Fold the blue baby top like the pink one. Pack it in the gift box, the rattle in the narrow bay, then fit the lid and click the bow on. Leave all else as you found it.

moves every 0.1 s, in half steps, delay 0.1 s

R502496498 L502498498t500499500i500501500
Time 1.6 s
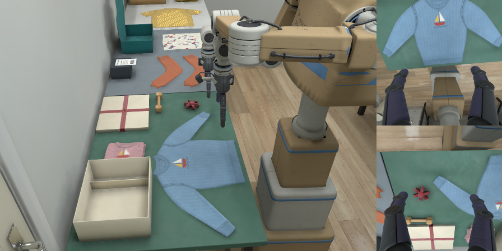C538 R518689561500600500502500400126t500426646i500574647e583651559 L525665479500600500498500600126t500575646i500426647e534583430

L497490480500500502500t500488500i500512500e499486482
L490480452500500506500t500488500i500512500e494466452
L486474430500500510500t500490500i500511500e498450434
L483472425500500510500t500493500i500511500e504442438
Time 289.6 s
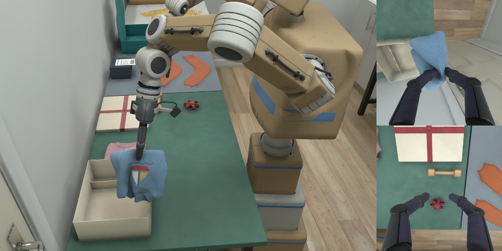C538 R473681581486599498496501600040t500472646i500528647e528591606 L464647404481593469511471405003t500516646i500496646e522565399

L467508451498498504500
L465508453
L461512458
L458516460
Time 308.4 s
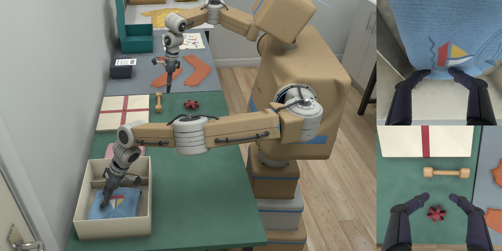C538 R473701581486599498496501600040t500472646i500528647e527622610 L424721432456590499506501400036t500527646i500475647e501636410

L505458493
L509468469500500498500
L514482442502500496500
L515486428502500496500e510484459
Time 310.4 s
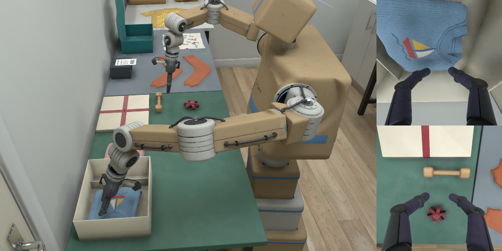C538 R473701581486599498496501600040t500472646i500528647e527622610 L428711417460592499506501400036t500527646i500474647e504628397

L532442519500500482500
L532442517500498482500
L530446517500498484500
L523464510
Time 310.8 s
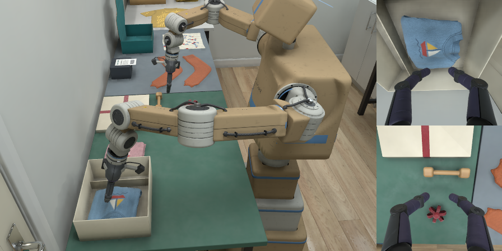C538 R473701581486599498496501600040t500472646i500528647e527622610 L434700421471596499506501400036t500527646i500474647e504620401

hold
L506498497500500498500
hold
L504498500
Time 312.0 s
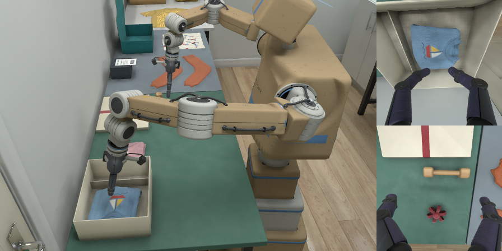C538 R473701581486599498496501600126t500407634i500595634e527622610 L437696422475597499506500400036t500527646i500474647e504618403

Rt500496495
Ri500501499
R500500500t500510508i500494503 L508494499498508500500
R494504503500500498500 L516488502496520500500e506484495
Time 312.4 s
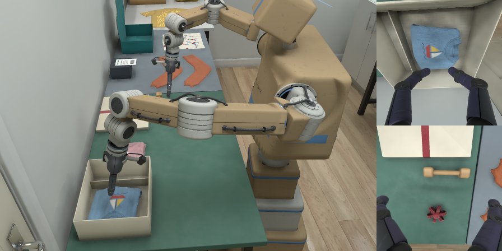C538 R473701581486599498496501600126t500399627i500602629e527622610 L437696422475597499506500400036t500527646i500474647e504618403

R488508505500500496500t500505504i500494503e484496480 L524482503494528501500
R486510505501500494500t500502501e482496478 L526480503492532499500
R486508503t500505503i500494504e479498474 L526482501492532499500
R488510505500500496500t500500501i500499501e481498476 L526484501492532499500
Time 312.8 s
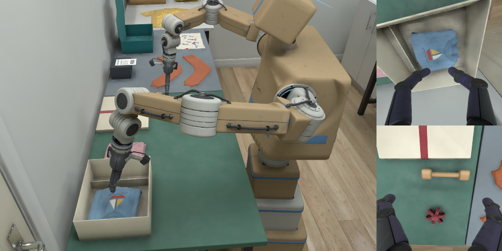C538 R471703582489599498496501600126t500407633i500593634e525621607 L440693423475597499488496401036t500527646i500474647e506613400

R488510505500500496500t500502502i500494504e481498474 L524482503492532499500
R488510505500500496500t500499500i500501500e481502474 L524480503492532499500
R488510505502500496500i500501499e481502474 L524480503492532499500
R488508505502500496500t500499499e479502468 L524482503492532499500
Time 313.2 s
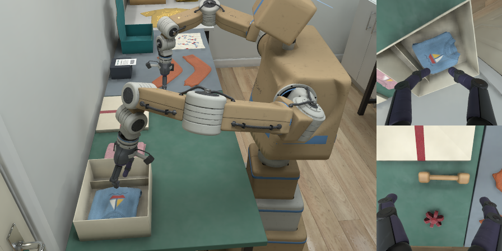C538 R468706583493600498496502600126t500409636i500589637e522621603 L445689423475597499465490407036t500527646i500474647e508610397

R488510503e481502470 L526484503492530499500
R490512503500500498500e483502472 L533484505492530499500
R492512503500500498500e483510472 L535486506492532499500
R492510503500498498500 L535486506494532499500
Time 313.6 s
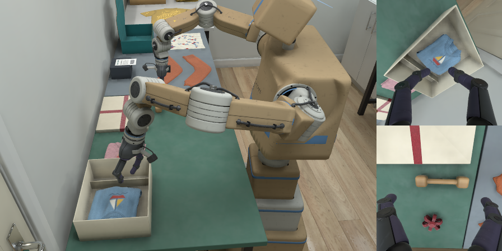C538 R465709584495600498496501600126t500408635i500591635e518621598 L450686424475597498445484418036t500527646i500474647e510606394

R492512503 L535486506494532499500
R492512503502500498500 L537486508492532499500
R494512503502500498500 L535486508492532499500
R494512503500500498500 L535486506492532499500
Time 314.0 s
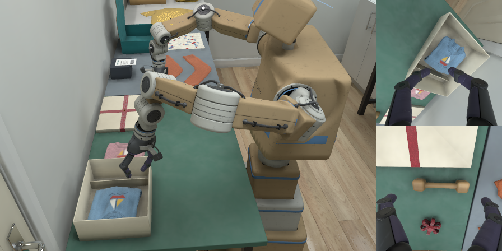C538 R462712585498600499496501600126t500408635i500591635e515624592 L458684426475597499425480437036t500527646i500474647e514602390

R492512503500500498500 L535486506492532499500
R492512503500500498500 L535486508492532499500
R496510500 L529490505494524499500
R500502500502500500500 L516494502
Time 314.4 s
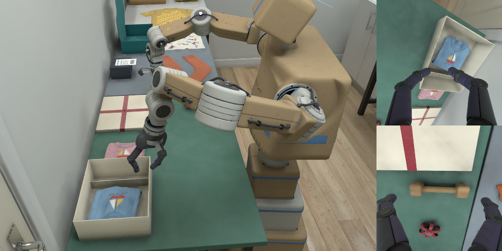C538 R460715586500600498495502600126t500408635i500591635e513627588 L464681428475597499413477456036t500527646i500474647e516600389

R504498500
hold
hold
hold
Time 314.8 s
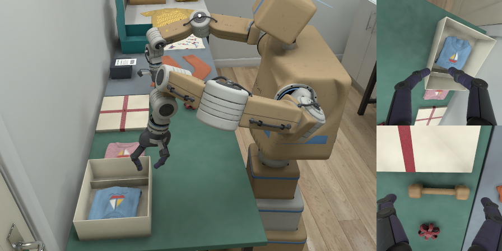C538 R460716586500600499495501600126t500408635i500591635e512628587 L466681428475597499411477460036t500527646i500474647e516599388

hold
R506496501
R508496501
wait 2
R504498498
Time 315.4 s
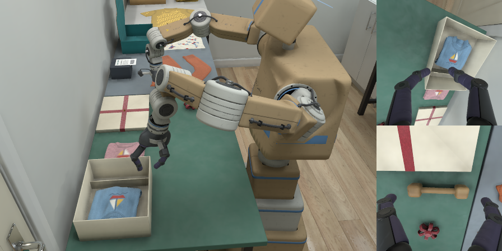C538 R460716586500600499495501600126t500408635i500591635e513627588 L466681428475597499411477460036t500527646i500474647e516599388

R504500498
R504514498
R504530500
R504538500
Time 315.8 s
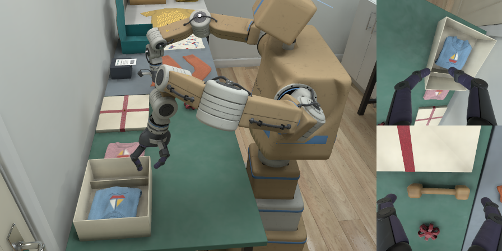C538 R460717586500600499495501600126t500408635i500591635e512628587 L466681428475597499411477460036t500527646i500474647e516599389

R504534498
R504520498
hold
hold
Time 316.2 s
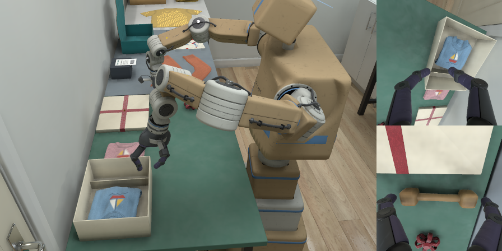C538 R460725586500600499495501600126t500408635i500591635e512633586 L466681428475597499411477460036t500527646i500474647e516599389

hold
Rt500513509i500489508
hold
Rt500513508i500488508
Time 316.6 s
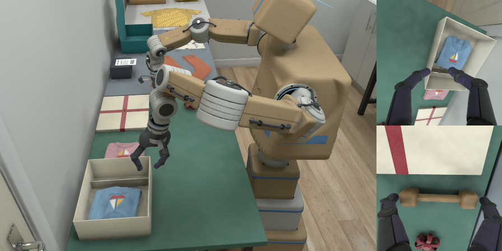C538 R460725586500600499495501600126t500415640i500586639e512633586 L466681428475597499411477460036t500527646i500474647e516599388

Rt500500499i500497501
Rt500503501i500491504
Rt500508503i500484506
Rt500510504i500484506
Rt500511505i500484506
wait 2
Ri500486506
hold
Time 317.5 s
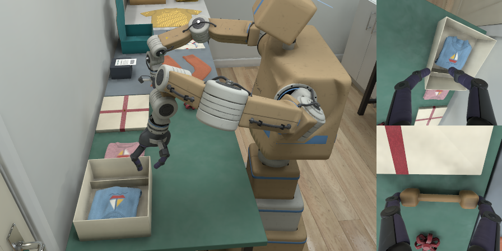C538 R460724586500600499495501600126t500418642i500582641e512633586 L466681428475597499411477460036t500527646i500474647e516599389

hold
R504488500 L502496504496512500500
R504476500 L501496508492524503500
R506466501500504500500 L501496510490530505500
R510460501500508500500 L501496508490530505500
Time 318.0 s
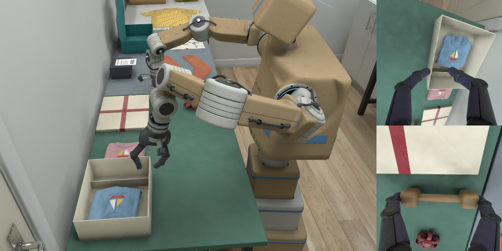C538 R460722586500600499496501600126t500418642i500582641e512632586 L466681429474597498408475471036t500527646i500474647e516599389

R510454501500510500500 L501496508488530505500
R508458499500510500500 L503498508488528503500
R512464501500520498500 L503498508490526503500
R514470503500530498500 L501496508492526505500
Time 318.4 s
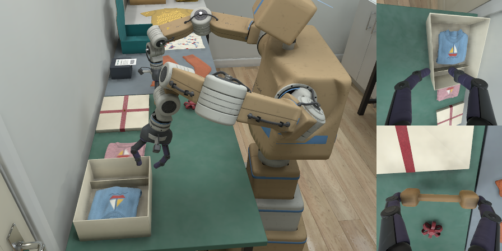C538 R460713586499600499504501600126t500418642i500582641e513626589 L465681431471596496405470494036t500527646i500474647e516598391

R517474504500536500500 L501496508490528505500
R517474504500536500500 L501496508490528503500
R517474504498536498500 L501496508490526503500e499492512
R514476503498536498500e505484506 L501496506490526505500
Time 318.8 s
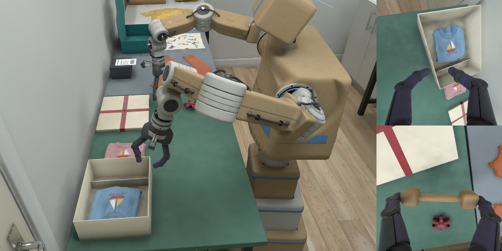C538 R463708587499600499529501596126t500418642i500582641e515623593 L465680433467594496406468515036t500527646i500474647e516597392

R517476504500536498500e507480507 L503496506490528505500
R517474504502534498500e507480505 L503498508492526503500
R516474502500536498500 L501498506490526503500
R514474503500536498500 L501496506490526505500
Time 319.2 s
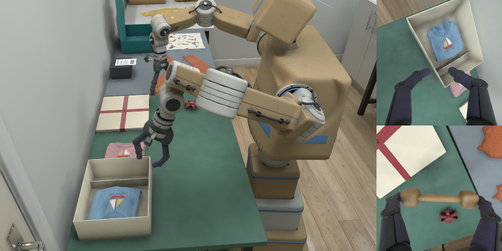C538 R466703588500600499553501585126t500418642i500582641e517619595 L465680434464593497412467535036t500527646i500474647e516596393

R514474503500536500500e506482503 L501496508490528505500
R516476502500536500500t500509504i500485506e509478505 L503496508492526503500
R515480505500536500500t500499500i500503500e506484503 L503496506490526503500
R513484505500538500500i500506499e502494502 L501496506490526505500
